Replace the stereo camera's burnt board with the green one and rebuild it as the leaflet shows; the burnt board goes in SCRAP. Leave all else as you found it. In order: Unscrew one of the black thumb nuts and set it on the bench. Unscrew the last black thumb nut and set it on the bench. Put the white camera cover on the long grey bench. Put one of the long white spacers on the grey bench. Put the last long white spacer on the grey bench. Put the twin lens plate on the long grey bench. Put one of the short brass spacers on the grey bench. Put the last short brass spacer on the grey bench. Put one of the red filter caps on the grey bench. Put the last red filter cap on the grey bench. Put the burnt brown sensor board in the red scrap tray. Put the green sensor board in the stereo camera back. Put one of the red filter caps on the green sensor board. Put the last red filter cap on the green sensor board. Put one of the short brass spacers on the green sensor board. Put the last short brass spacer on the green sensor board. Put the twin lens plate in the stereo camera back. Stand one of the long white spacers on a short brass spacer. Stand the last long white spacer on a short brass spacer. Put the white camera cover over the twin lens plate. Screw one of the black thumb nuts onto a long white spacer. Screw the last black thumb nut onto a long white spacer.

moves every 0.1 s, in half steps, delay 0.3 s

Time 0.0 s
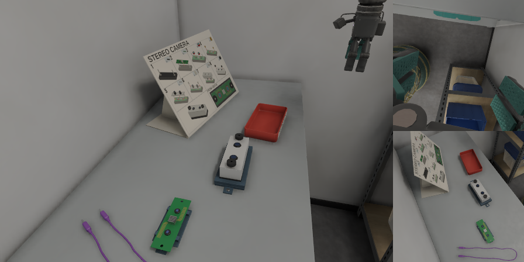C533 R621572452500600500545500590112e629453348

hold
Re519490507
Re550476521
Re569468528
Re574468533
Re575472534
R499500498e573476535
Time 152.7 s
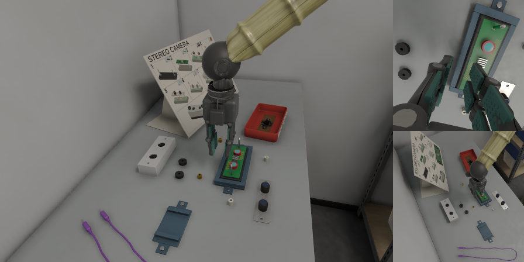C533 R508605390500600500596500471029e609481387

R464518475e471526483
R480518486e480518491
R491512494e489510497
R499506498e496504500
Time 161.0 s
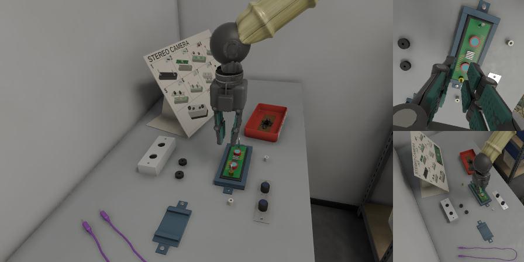C533 R516595398500600500596500471027e620476395

R497532588e494540544
R498542562502500499500e488536531
R499546538e486530520
R500540516e489520509
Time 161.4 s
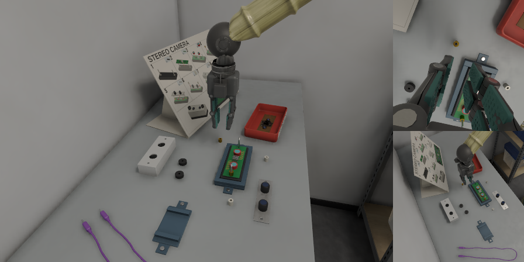C533 R515600424500600499596500471027e619485407

R499526503e492512502
R499512498
hold
hold
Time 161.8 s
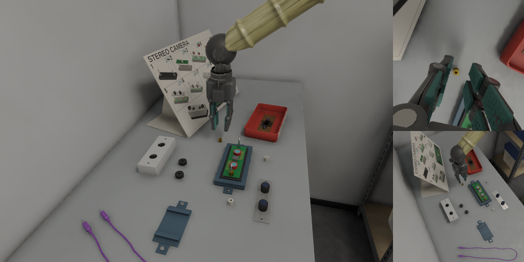C533 R515609431501600500596499471027e617490410

hold
R499510498
R499522498
R499534498
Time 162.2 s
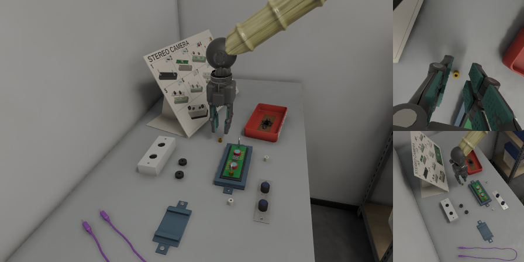C533 R515610431500600500596500471027e617490410

R499538498
R500530500
R502516499
R502506499
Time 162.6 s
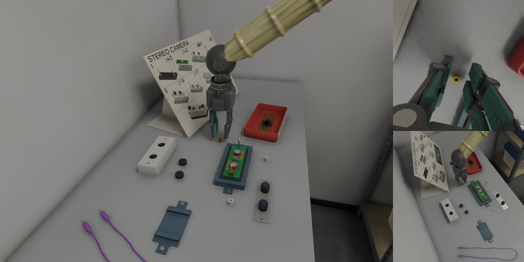C533 R515617431500600500596500471027e614493410

hold
R500500500500500500481
R500500500
hold
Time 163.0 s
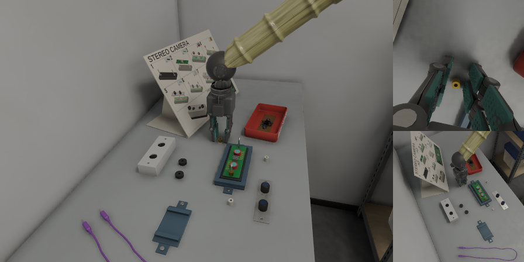C533 R515619431500600500596500471027e613494410

hold
hold
R500500500500500500496
hold
hold
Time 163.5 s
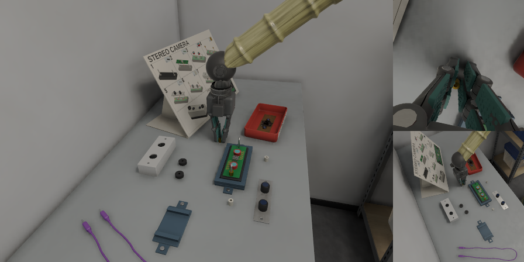C533 R515619431500600500596500471011e613494410

R502488496
R505476492
R515456479e524468493
R525442464e534452486
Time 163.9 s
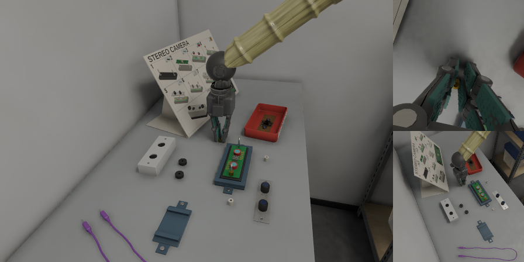C533 R515619431500600500596500471011e614494410

R532434453e540442478
R535436446e542440472
R534446449e538448474
R531460458e532460480
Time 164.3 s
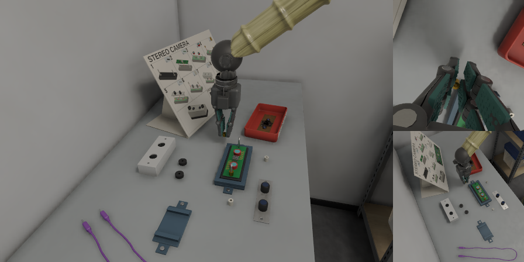C533 R520607424500600500596500471011e620484407

R522486468
R516508476
R508518486
R502514496
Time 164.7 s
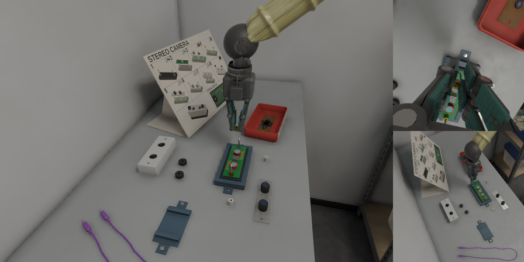C533 R527599415500600500596500471011e627475402

R502508499
hold
hold
hold
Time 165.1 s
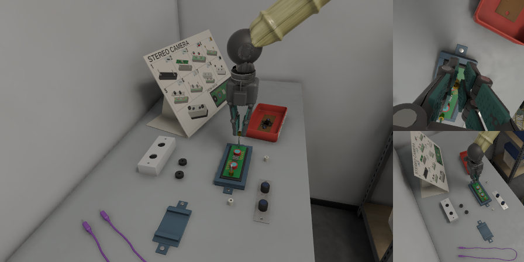C533 R528602413500600500596500471011e626475402

R500502500
R498504501
R498506501
R500508500
R500508500
R499508498
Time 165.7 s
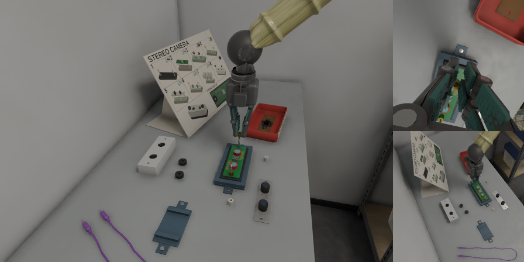C533 R528603413500600500596500471011e626475402

R499508498
R500508500
R500508500
R502510499
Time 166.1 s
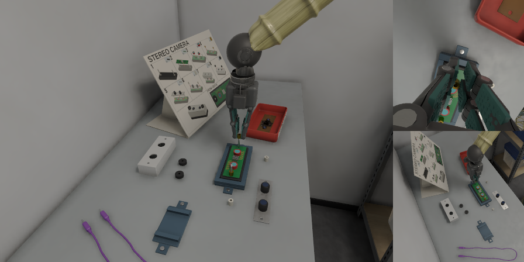C533 R528605413500600500596500471011e625476402

R502512499
R500510500
R500510500
R500510500
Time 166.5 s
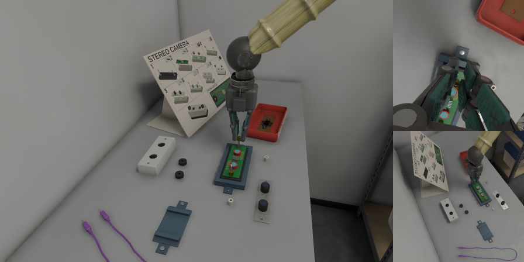C533 R528607413500600500596500471011e624477402

R499512498
R499512498e497506507
R500510500e500506507
R500510500e498504504
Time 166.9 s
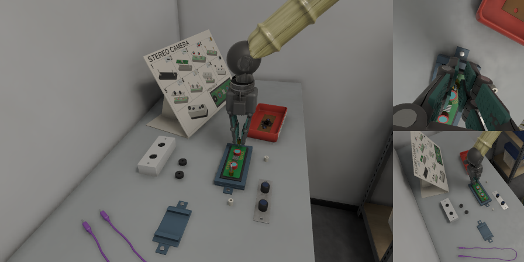C533 R528609413500600500596500471011e623478402

R500510500e497504502
R500510500
R502508499
hold
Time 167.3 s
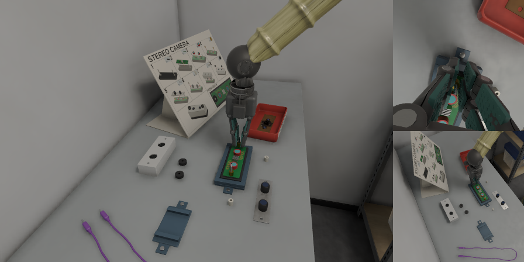C533 R528612413500600500596500471011e622479403

R500502500
hold
hold
R500502500500500500510
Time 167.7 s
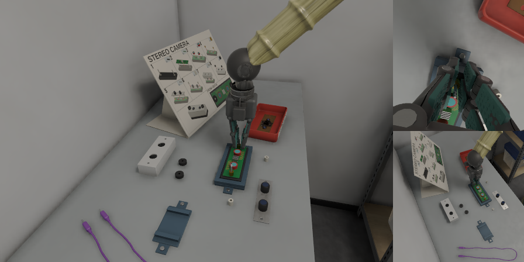C533 R528613413500600500596500471011e622480403

hold
hold
hold
R499494498
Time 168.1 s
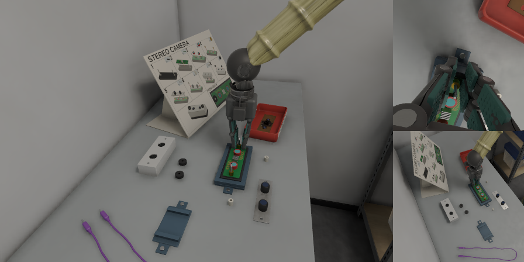C533 R528613413500600500596500471021e622480403

R499480498
R499460498
R501436497e528472492
R503430486e530468489
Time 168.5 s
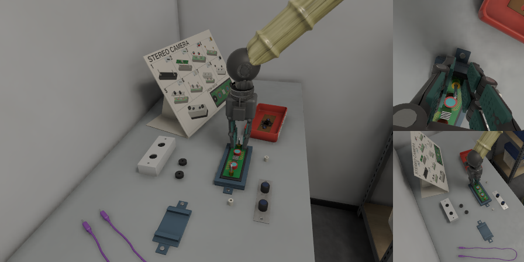C533 R528612413500600500596500471021e622479403

R507444465e524468478
R509472434e511470465
R514502403e496472451
R518522384500500500514e486474443
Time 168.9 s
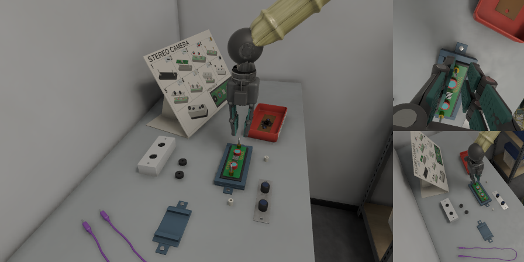C533 R529599410500600500596500471021e628473400

R520526378e482478436
R520526383e480482437
R517522394e483486445
R513520413e484492454
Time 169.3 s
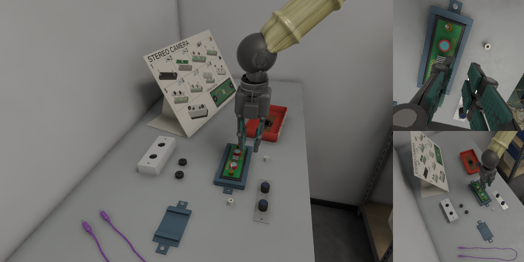C533 R532602386500600500596500471036e626467387

R510522435e484498465
R507522454e485502476
R503518475e488504488
R504514491e492504498
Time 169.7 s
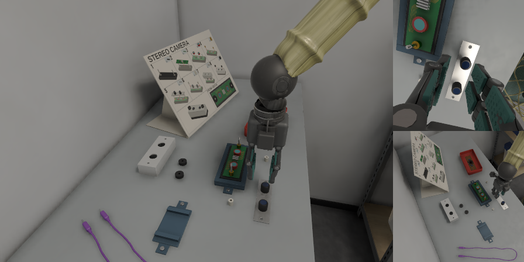C533 R536607366500600500596500471035e622464376

Re497504502
hold
hold
hold
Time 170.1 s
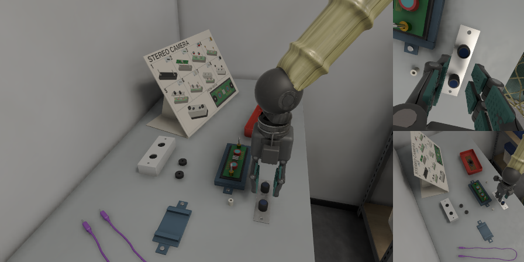C533 R536610363500600500596500471035e620465374

R500510500
R500522500
R499532498
R499536498e478516502
R500528500e482514501
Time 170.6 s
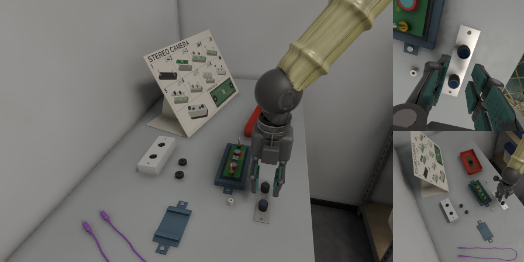C533 R536611363500600500596500471035e619466374

R500518500e490508499
Re496504500
hold
R500500500
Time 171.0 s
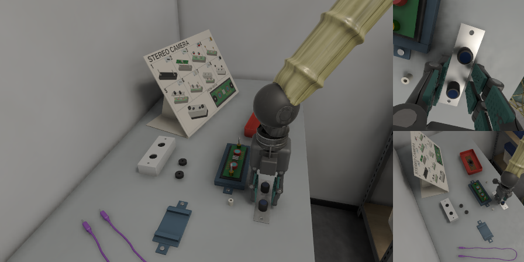C533 R536618363500600500596500471035e615469374

R500500500500502500479
hold
hold
hold
